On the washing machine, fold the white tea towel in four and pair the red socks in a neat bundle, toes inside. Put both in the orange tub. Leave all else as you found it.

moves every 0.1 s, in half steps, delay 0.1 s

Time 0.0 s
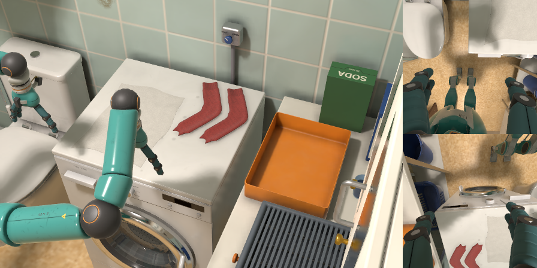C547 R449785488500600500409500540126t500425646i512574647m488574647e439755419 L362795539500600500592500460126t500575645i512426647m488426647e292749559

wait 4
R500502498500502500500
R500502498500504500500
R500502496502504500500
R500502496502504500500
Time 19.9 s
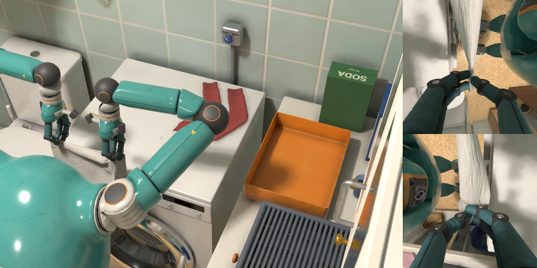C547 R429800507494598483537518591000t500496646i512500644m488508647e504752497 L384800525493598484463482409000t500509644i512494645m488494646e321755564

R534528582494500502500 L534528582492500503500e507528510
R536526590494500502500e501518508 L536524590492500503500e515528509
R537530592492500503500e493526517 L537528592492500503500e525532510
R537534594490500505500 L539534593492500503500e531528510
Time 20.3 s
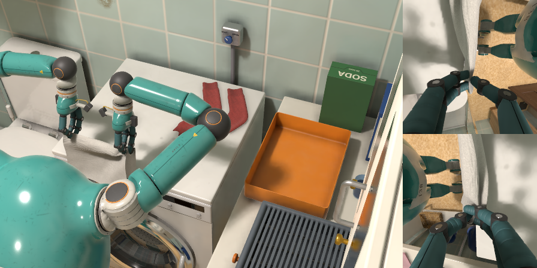C547 R435807522491597478537523590000t500497645i512497643m488508647e505759499 L390807540491597478464476410000t500509644i512494645m488494646e323762566

R539542593488500505500 L539540593490500505500
R539542593490498505500 L539542593488500505500
R534546590490498505500 L538544588488500505500e557514506
R530540578490500503500 L532538578490500505500e554504502
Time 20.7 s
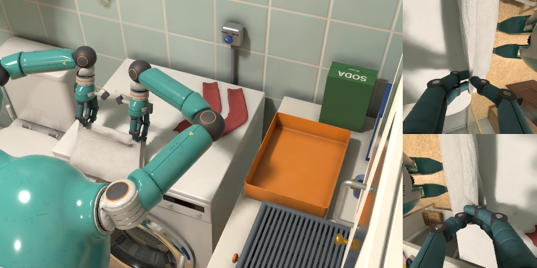C547 R443815542488595470535532588000t500497645i512497643m488508647e501767505 L398815560488595470465468412000t500509644i512494645m488494646e332769568

R527530564490500503500 L527528566492500503500t500474484e550508500
R522522555492500503500 L524524554492500503500e552504498
R520522551494500502500 L522520549492500503500e554498496
R518518549494500502500 L522518549494500502500e556502494
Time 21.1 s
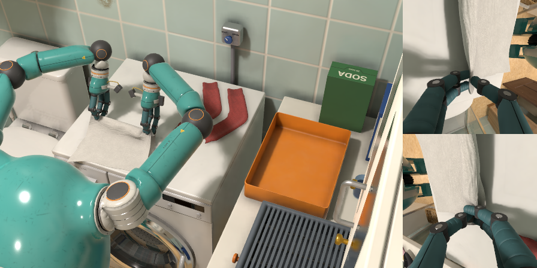C547 R450823558485591462534541585000t500497645i512497643m488508647e489773514 L404823576485591462466459415000t500509644i512494645m488494646e346770568

R517520547494500502500 L522520549494500502500
R517518545494500502500 L519518543492500503500
R515512537494500502500 L515514537494500502500
R508508522496500500500 L508508522
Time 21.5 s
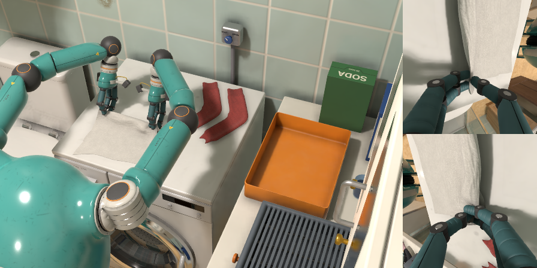C547 R454827568482589457533546582000t500497645i512497643m488508647e477776521 L408827586483588457467453418000t500509644i512494645m488494646e360773566

L502502506
R502500500
hold
hold
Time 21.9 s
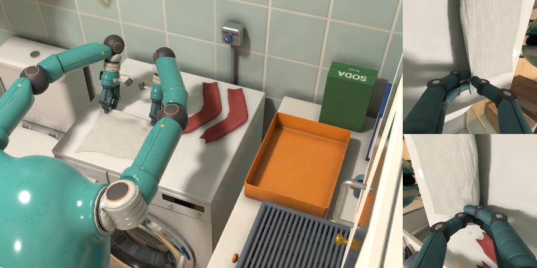C547 R454827570482588456532547582000t500497645i512497643m488508647e475776521 L409827587483588456467453418000t500509644i512494645m488494646e361773566

hold
Rt500529480i500487492m500473486
Rt500516488i500498497m500485491 Lt500485491i500509494m500512493
Rt500490498i500518503m500507498 Lt500507499i500489500m500490499
Rt500475501i500529504m500523500 Lt500523502i500475502m500476501
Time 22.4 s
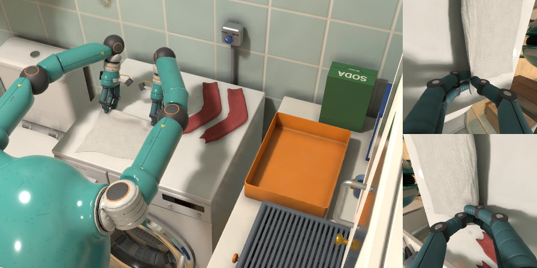C547 R454827570482588456533547582000t500497644i512499643m488508647e475776521 L409827587483588457467453418000t500509643i512493645m488493646e361773566

Rt500468501i500526504m500526500 Lt500526503i500473502m500472501
Rt500476501i500523502m500519500 Lt500519502i500481501m500481501
Rt500489500i500516501 Lt500507500i500492500
Ri500513500m500502500
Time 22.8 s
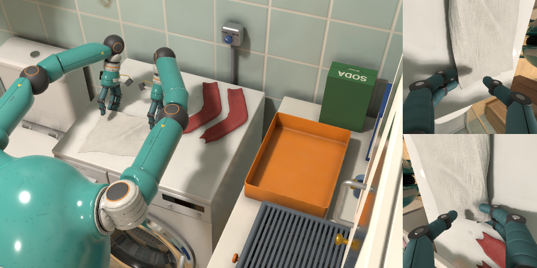C547 R454827570482588456533547582045t500467645i512527646m488532646e475776521 L409827587483588457467453418049t500534646i512468647m488468647e361773566

R500498502i500510500 L500498502
R503482508506500498500i500509500 L503480508506500498500
R505464512514498495500 L507462512512498495500
R504454506518490495500i500502500 L505452508518490495500
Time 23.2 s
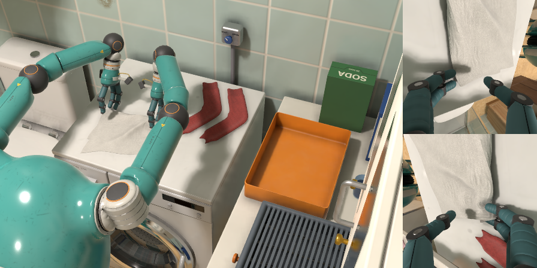C547 R455825571484590459533544583053t500465645i512537646m488533646e475775521 L409825589484590459467456417050t500534645i512467646m488467647e361772566

R500456496520480495500i500496500 L500456498520480497500
R493468488522464496500e539466479 L493466490520462497500
R491476483522448498500i500496500 L491478483520448499500
R488482477520440501500 L488484475522440498500
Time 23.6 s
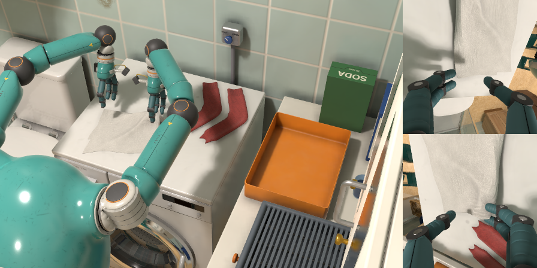C547 R454816570494596471516529594052t500465645i512535646m488533646e482768518 L409816588493595471485470406050t500534645i512467646m488467647e351765567

R490488471520440501500 L488486467522438498500
R490490469518440501500 L485486465518440501500
R490492469514440503500 L487492465514440501500
R490496473510438505500e527492480 L488496469510438503500e465476490
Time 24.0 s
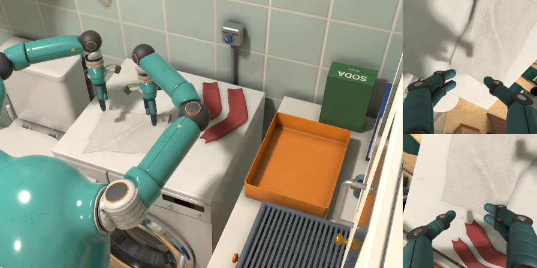C547 R452814563504599487466514593051t500465645i512534646m488533646e493765511 L407813581504599487533486407050t500534645i512467646m488467647e333759567

R492500476506438506500 L490500473506436506500
R492500476504438506500 L490500471502436506500
R494500474502436506500 L490500471502434506500
R494500474502436506500 L490502471504434506500
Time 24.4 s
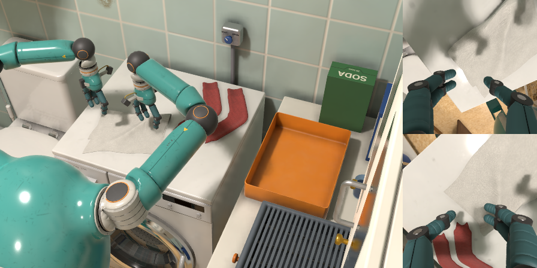C547 R451814559505600493432509572051t500465645i512534646m488533646e496764508 L405813575505600492568491428050t500534645i512467646m488467647e329756566

R492502476502436506500 L490502469504436506500
R494504478502436506500 L490504471502436506500e493478492
R494504478504436506500 L490504473502434506500
R494504478504436506500 L490504473503434508500
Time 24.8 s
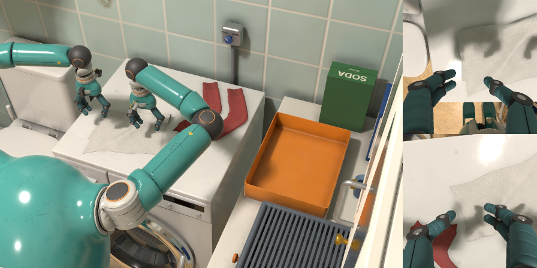C547 R449814554503600498405504532051t500465645i512534646m488533646e500766505 L402814569503600497594496467050t500534645i512467646m488467647e326752564

R494506478502438506500 L492506472502436506500
R495506480500442504500e511502489 L492506474502436504500
R495506482500448502500 L492506478500438502500
R495506482500448500500 L490506479500438500500
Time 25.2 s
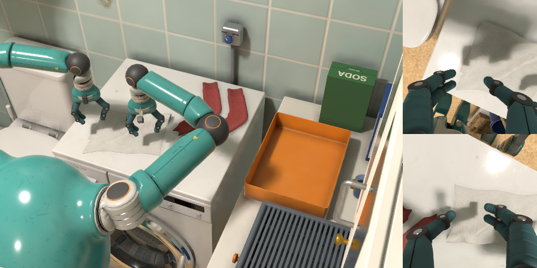C547 R448815549500600501401500484051t500465645i512534646m488533646e504768501 L400815563500600500598500520050t500534645i512467646m488467647e326749563

R495508482500448500500 L490508479500434500500
R495508482498448500500 L492506478500434500500e496486494
R495508480498448500500 L492508478500436500500e498486494
R495508480500448500500 L492510478500436500500e496486494
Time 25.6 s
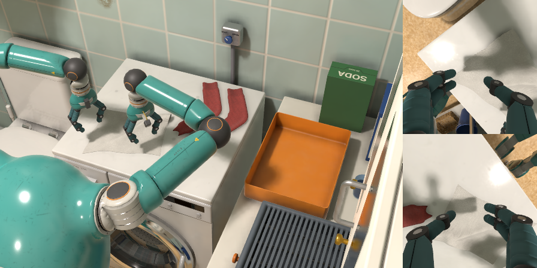C547 R447817545500600500415500447051t500465645i512534646m488533646e506770501 L399817558500600500578500563050t500534645i512467646m488467647e325746562

R495510482500448500500 L492510478498434500500
R495510482500448500500 L492508478498434500500
R495510480500448500500 L493510480500436500500
R495510484500452500500 L495510484500442500500
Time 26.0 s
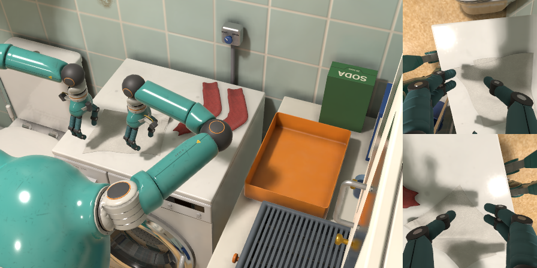C547 R446819541500600501438501422051t500465645i512534646m488533646e507771500 L397819554500600500545500589050t500534645i512467646m488467647e325745562

R495508486498456500500 L495508486500446500500
R495506490498466500500 L495506488500458500500
R498504494500478500500 L497504492500472500500
R500502498500490500500 L498502496500486500500
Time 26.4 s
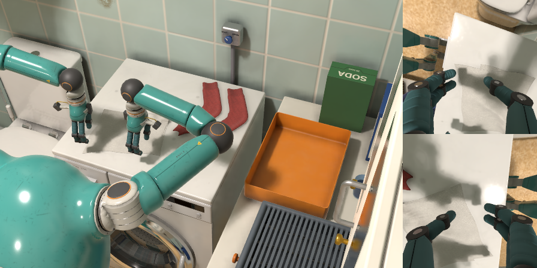C547 R445820539500600500463500407051t500465645i512534646m488533646e507773499 L396820552500600500511500599050t500534645i512467646m488467647e324744561

hold
R500500500500500500500
hold
R502500502500498500500t500504500i500496500m500496500 L504500500
R515504513500492500500i500497500m500497500 L516504493500498500500e516494501
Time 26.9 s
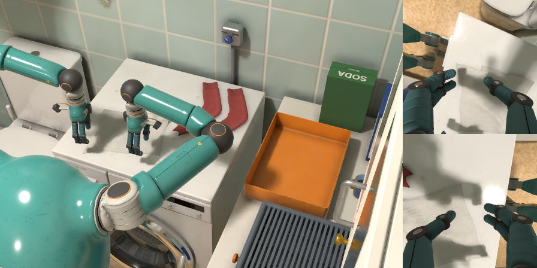C547 R445821539500600500466500406051t500465645i512534646m488533646e507773499 L396820551500600500507500600050t500534645i512467646m488467647e324744561

R526510524500486500500t500514497i500489498m500489498e506500494 L525512488e530496504
R528524526500484500500t500503500i500498500m500498500 L527528488498496500500e533506508
R524536522500486500500t500512497i500491498m500490498 L521542490
R515540511500492500500t500495501i500502501m500503501 L512544495500498498500
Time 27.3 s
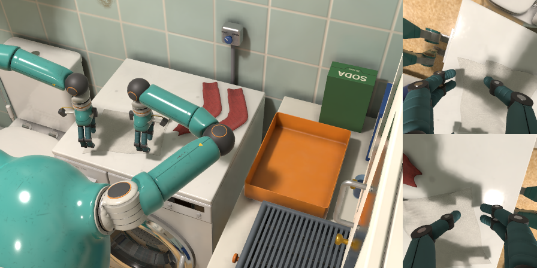C547 R450824543500600500475500403035t500474644i512527646m488526646e508774498 L401825549500600499505501600050t500534645i512467646m488467647e330744562

R504530504i500503501 L504534500
R500526500 L500528500
R498524498t500497501 L500524500
R500514500 L500514500
